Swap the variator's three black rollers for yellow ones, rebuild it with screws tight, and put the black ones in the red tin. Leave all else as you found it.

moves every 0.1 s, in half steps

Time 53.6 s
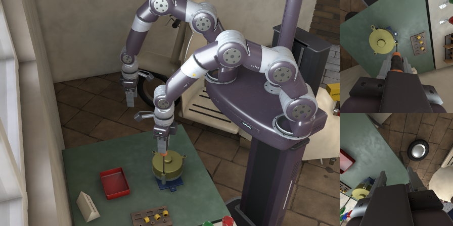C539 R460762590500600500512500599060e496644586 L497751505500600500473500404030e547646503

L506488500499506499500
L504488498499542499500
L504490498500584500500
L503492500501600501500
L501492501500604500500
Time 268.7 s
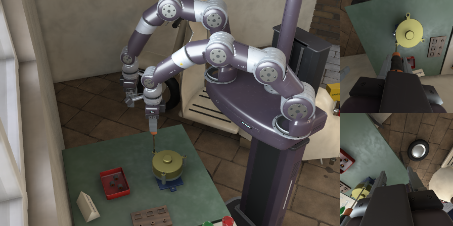C539 R460762590500600500511500599060e503649585 L487751534501600500498500400030e541655519

L504494498500442500500
L504496498500414500500
L504498501500396500500
L504498501500388500500
L504498501499386499500
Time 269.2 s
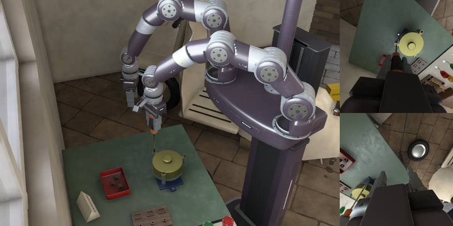C539 R460762590500600500511500599060e503649585 L487750534500600501573501431030e542654519

L504498501500384497500
L501498501501384499500
L501498501500384500500
L503496500500384500500
L504496501500384500500
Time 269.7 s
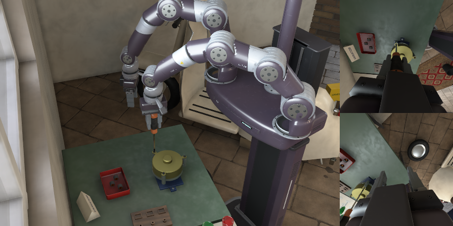C539 R460762590500600500511500599060e503649585 L487750534500600500594500535030e542654519

L501498501500384500500
L501498501501384499500
L501498501501384499500
L501498499500384500500
L501498499500384500500
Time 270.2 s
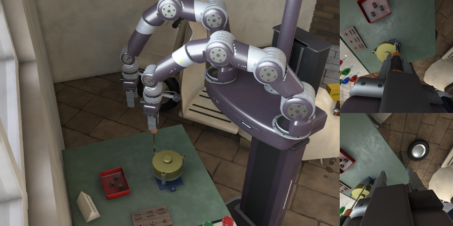C539 R460762590500600500511500599060e503649585 L486750535500600499510501600030e542655519

L501498499500386500500
L501498499500384500500
L503498500501384499500
L501496499501384499500
L503496497500384500500
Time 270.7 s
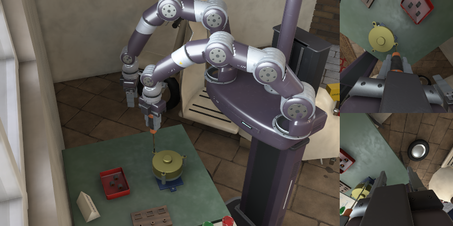C539 R460762590500600500511500599060e503649585 L486750535501600500415501553030e541655519

L503498497500392500500
L504498498500434500500
hold
L503498500499496501500
hold
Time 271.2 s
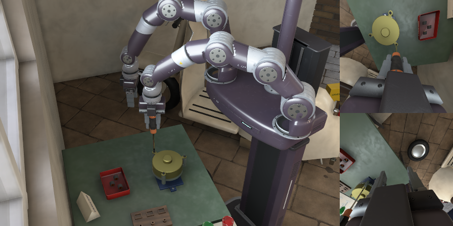C539 R460762590500600500511500599060e503649585 L486750534500600499400500503030e541655519

hold
L504500498
L506502500
L506506500
L503508500500506500500
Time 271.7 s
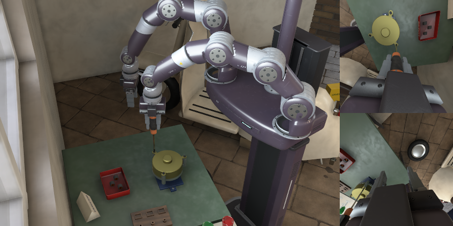C539 R460762590500600500511500599060e503649585 L486751534500600499400500503030e541656519

L503504500500530500500
L503502500500558500500
L503502500500586500500
L506502500500606500500
L506502500500614500500
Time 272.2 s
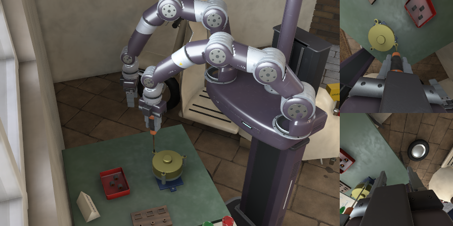C539 R460762590500600500511500599060e502649585 L486752535500600499421500561030e541656519

L506502500500618500500
L506502500500618500500
L506502500500618500500
L504502498500620500500
L506502497500614500500
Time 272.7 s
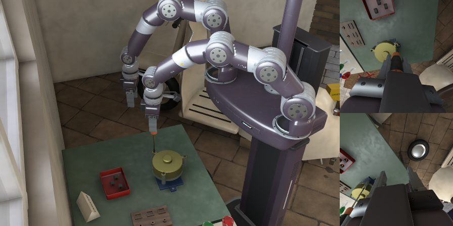C539 R460762590500600500511500599060e502649585 L487752535499600500519500598030e542655519

L504502498499586499500
L504502498497560500500
L503498500500492500500
hold
hold
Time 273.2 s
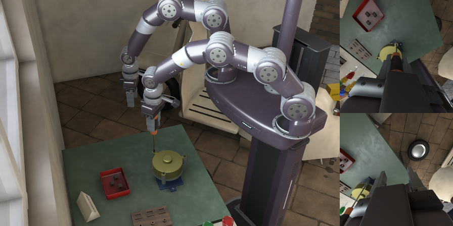C539 R460762590500600500511500599060e503649585 L487752535500600500546500589030e541655519

hold
hold
L503492500
L503486500501494501500
L504486498501456501500
L504488496500414500500
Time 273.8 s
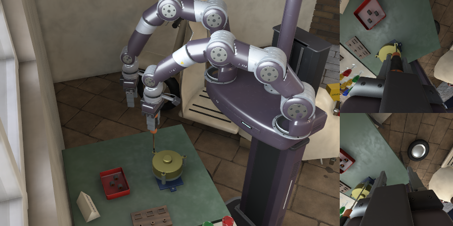C539 R460762590500600500511500599060e503649585 L487750534499600501533500594030e542654519

L505484491500396497500
L508480483501394499500
L512478470500394500500
L517480456500394500500
L522484441500392500500
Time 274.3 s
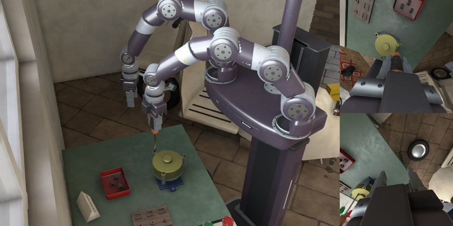C539 R460762590500600500511500599060e503649585 L489746528499600500437500578030e545649515

L525488433500392497500
L528494430500394497500
L528502430500394500500
L524508440500392500500
L520510453499392499500
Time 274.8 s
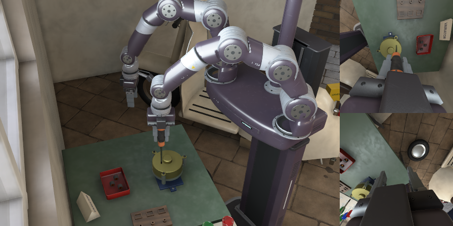C539 R460762590500600500511500599060e502649585 L495746510500600500401500486030e548644506

L515512467499394499500
L509514478499394499500
L507512490500394500500
L504506496500400500500
L504502498500438500500
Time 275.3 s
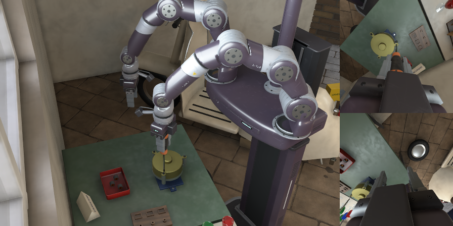C539 R460762590500600500511500599060e502649585 L497749504501600500459500409030e548645503

hold
hold
L503496500500500500500
hold
L503498500
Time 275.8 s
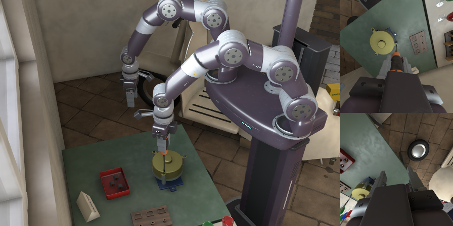C539 R460762590500600500511500599060e503649585 L497749505501600500468500405030e548645503

hold
L500498500
L499498501
L500502500
L503506500
L503508500
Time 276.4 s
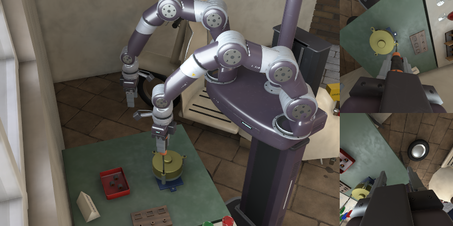C539 R460762590500600500511500599060e503649585 L496750505501600500467500405030e547646503

L503508500500504500500
L504504498499528501500
L503504500501558501500
L503502500500584500500
L504502501500602500500
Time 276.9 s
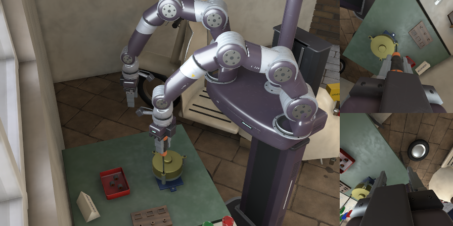C539 R460762590500600500511500599060e502649585 L496751505501600499433500426030e546647503

L504502501501608501500
L504502501501610501500
L504502501501610501500
L504502501500610500500
L504502501500612500500
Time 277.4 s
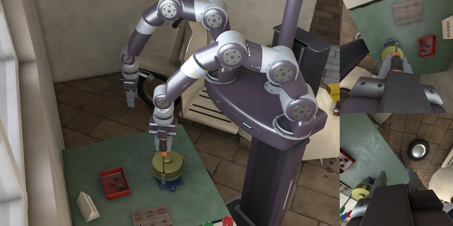C539 R460762590500600500511500599060e502649585 L497751505500600499402500521030e547647504

L506502500500612500500
L506502500501610501500
L506502500501610499500
L506502500501610499500
L507502498500610500500
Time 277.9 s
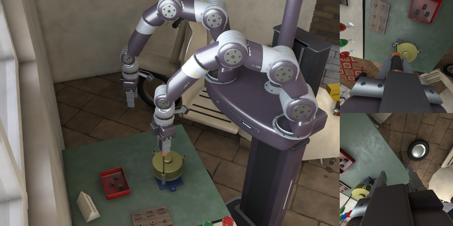C539 R460762590500600500511500599060e502649585 L497751505499600499470500595030e547646503

L507502498500610500500
L504502498500612500500
L504502498499612499500
L504502498499610499500
L506502497500610500500
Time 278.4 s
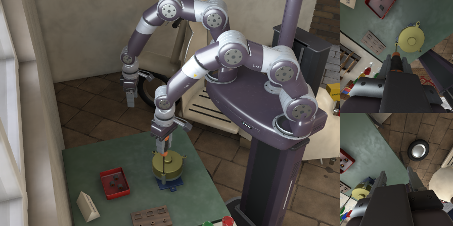C539 R460762590500600500511500599060e502649585 L497751505499600500568501573030e547646503

L506502497500610500500
L504502498499610499500
L504502498499610499500
L504502498497612500500
L503504497497612500500
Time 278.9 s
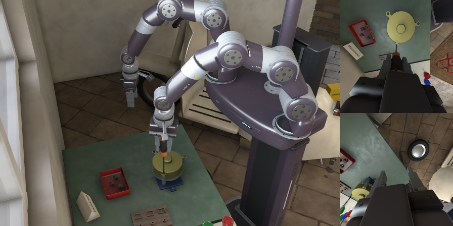C539 R460762590500600500511500599060e502649585 L497751504500600501597501477030e547646502

L501504499499610499500
L501504499500610500500
L503504500499610501500
L503504500499604501500
L503504500499566501500
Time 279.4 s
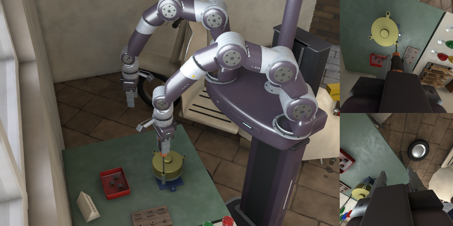C539 R460762590500600500511500599060e502649585 L496751505501600500530500405030e546647503

hold
hold
hold
L503496497
L504490498500496500500
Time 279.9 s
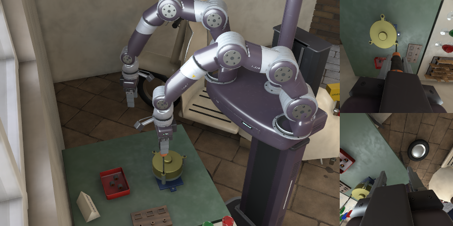C539 R460762590500600500511500599060e502649585 L497751504501600500522500402030e547647503

L504488498500472500500
L503492500500442500500
L504496498500414500500
L504498498500394500500
L504498498500386500500
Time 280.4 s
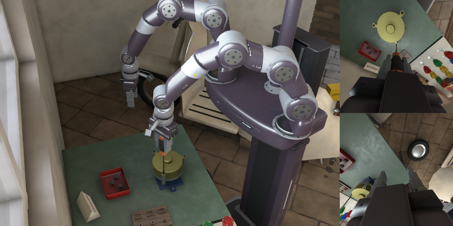C539 R460762590500600500511500599060e503649585 L497750504500600501582500442030e547646503

L506498500501386499500
L504498501501386499500
L503498500500384500500
L504498501500384500500
L504498501501384499500
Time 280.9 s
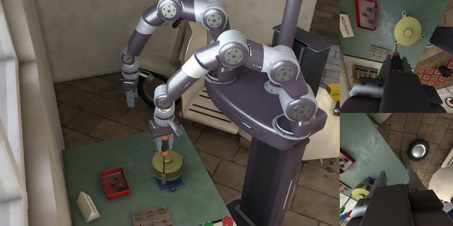C539 R460762590500600500511500599060e503649585 L497750505499600501588500547030e548645503

L504498501501386499500
L503498500500386500500
L503498500500384500500
L504498501501384499500
L503498503501384499500
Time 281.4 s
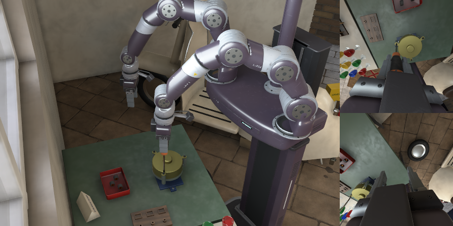C539 R460762590500600500511500599060e503649585 L497750505500600500497500600030e548645503

L501498501500384500500
L503498500500384500500
L503498500501384501500
L500498500501384501500
L500498500501384499500
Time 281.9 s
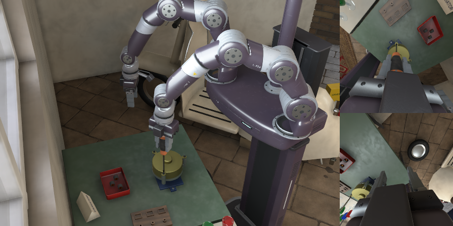C539 R460762590500600500511500599060e503649585 L497750505500600499409500541030e548646503

L501498499501384499500
L501498499500394500500
L503496500499434501500
L503496500
L503498500500496500500
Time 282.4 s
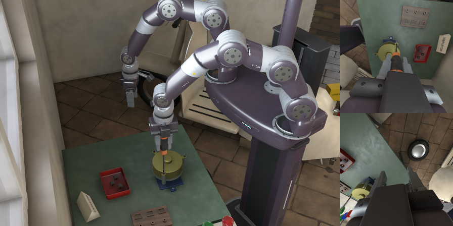C539 R460762590500600500511500599060e503649585 L497750505500600499402500480030e547646504

hold
hold
L503498497
L504500496
L504506498
L503510500500504500500
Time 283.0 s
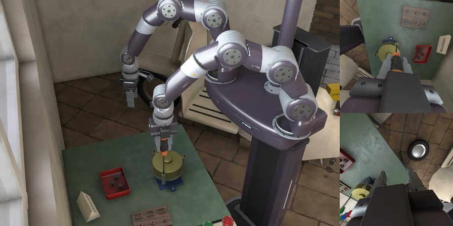C539 R460762590500600500511500599060e503649585 L497751505500600499402500479030e547646503

L503506500500530500500
L506502500500558500500
L506502500500586500500
L506502500500608500500
L506502500500616500500
